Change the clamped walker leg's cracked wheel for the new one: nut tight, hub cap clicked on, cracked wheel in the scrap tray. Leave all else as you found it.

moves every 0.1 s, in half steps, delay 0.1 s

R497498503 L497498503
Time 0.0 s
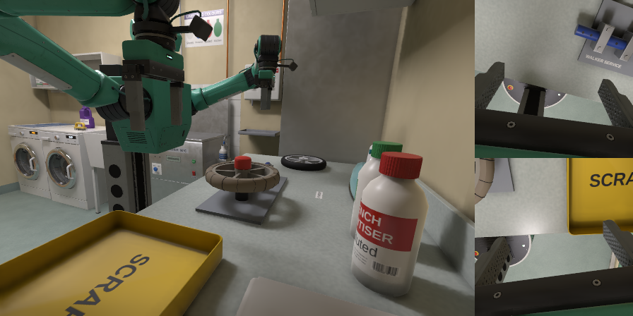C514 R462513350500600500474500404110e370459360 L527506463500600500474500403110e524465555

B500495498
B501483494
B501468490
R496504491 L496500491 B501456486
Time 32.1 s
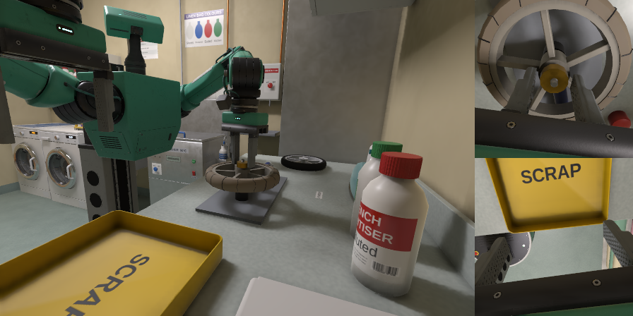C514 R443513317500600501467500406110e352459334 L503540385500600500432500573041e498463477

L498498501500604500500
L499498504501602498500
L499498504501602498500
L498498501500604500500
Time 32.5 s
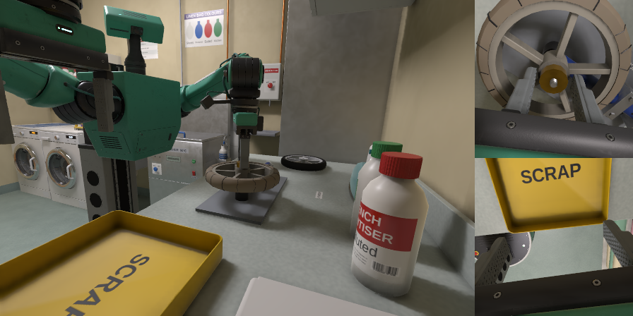C514 R443513317500600501467500406110e352459334 L503540385500600500513500599041e503469478

L499498502500604500500e506518500
L499498504500602500500
L497498503500602500500
L497498503500602500500
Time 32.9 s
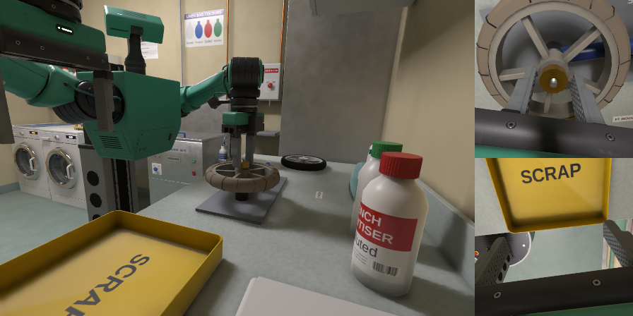C514 R443513317500600501467500406110e352459334 L503540385500600500572500569041e504471478

L499498502500604500500
L499498502501604498500
L499498502500602500500
L499498504500602500500
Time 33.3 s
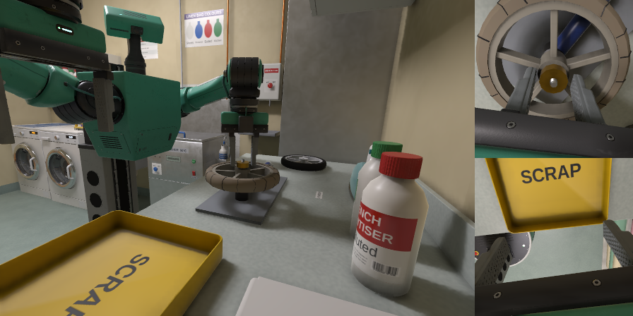C514 R443513317500600501467500406110e352459334 L503540385500600500600500498041e506476478

L499498504500604500500
L497498503500604500500
L497498503500602500500
L498498501500602500500e499508498
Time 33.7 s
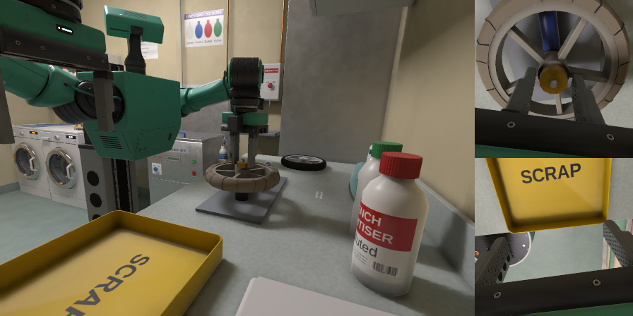C514 R443513317500600501467500406110e352459334 L503540385500600500563500422041e507480479

L499498502501604498500
L499498504501604498500
L497498503500602500500
L499498502500602500500
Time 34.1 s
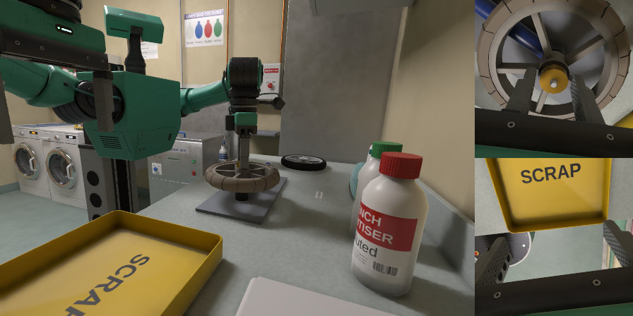C514 R443513317500600501467500406110e352459334 L503540385500600500500500400041e508481479

L499498502500604500500
L497498503500604500500
L497498503501602498500
L499498504501596498500
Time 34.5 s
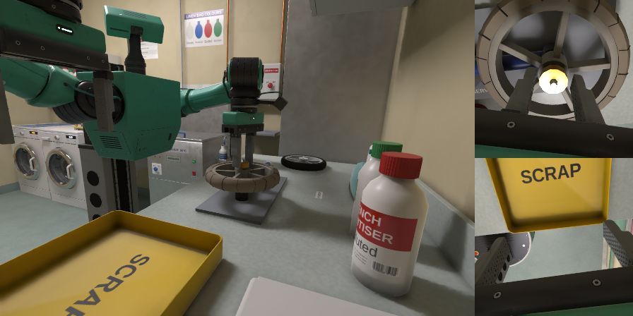C514 R443513317500600501467500406110e352459334 L503540385500600500423500436041e509485479

L499498502500562500500
L499498502500524500460
L499498504500508500500
L497498503500498500500
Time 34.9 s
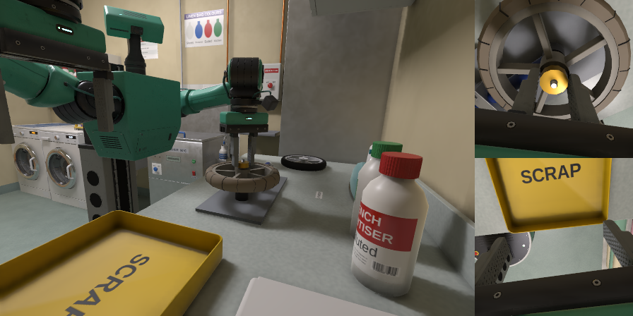C514 R443513317500600501467500406110e352459334 L503540385500600500408500461029e509486479

L499498504500458500500
L499496504500418500500
L499496504500400500500
L499496504500396500500
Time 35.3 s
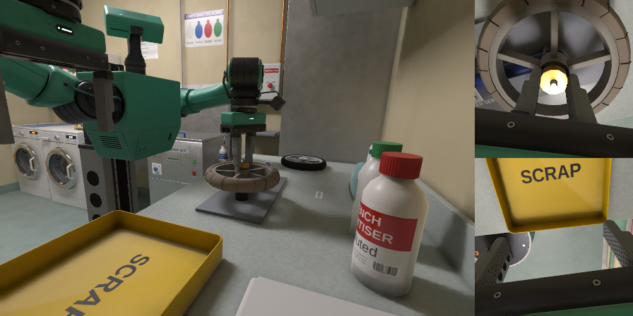C514 R443513317500600501467500406110e352459334 L503540385500600500430500428029e509485479

L497498503500394500500e493486496
L497498503498396499500
L497498503498396499500
L497498503498396501500
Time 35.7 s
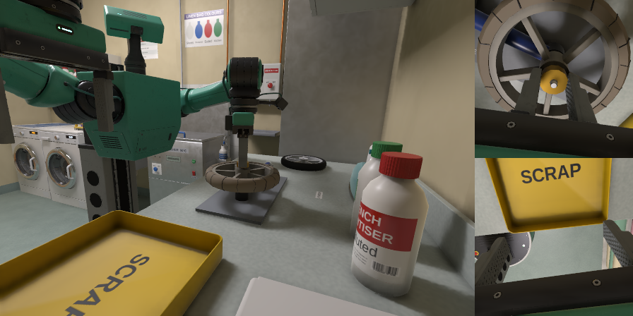C514 R443513317500600501467500406110e352459334 L503540385500600500512500401029e508481479

L497498503498396501500
L498498501498396499500
L498498501498396499500
L499498502498396499500
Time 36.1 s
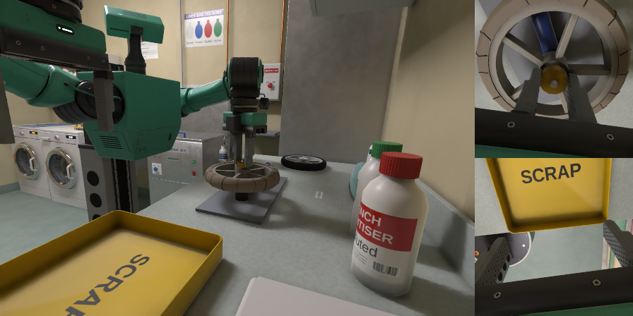C514 R443513318500600501467500406110e352459334 L503540385500600500578500438029e507479479

L499498502498396499500
L499498502498396499500
L499498502498396499500e491482495
L499498502498396499500
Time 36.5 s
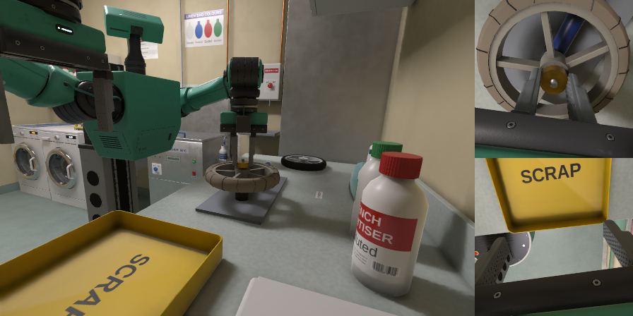C514 R443513318500600501467500406110e352459334 L503540385500600500599500511029e506476478

L499498502498394499500
L499498502498394499500
L499498502498396499500
L499498502498396499500
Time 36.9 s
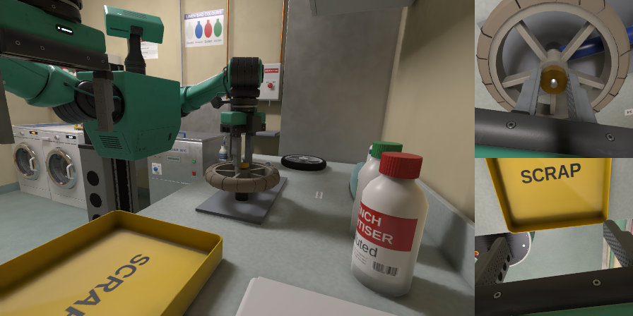C514 R443513317500600501467500406110e352459334 L503540385500600500569500572029e504473478

L499498502498396499500
L499498502498396499500
L499498502498396499500e485480494
L501498502498396499500
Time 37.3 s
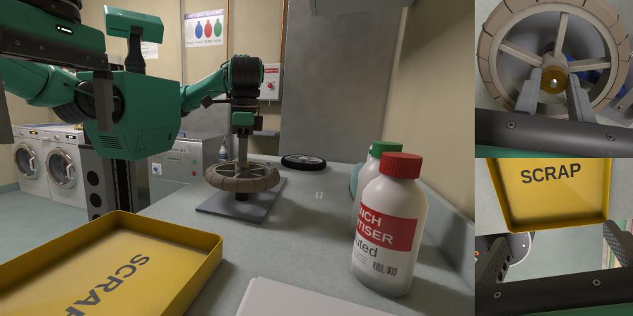C514 R443513317500600501467500406110e352459334 L503539385500600501498499600029e503469478

L501498502498396499500
L501498504498396499500
L501498504498396499500
L501498504499402498500
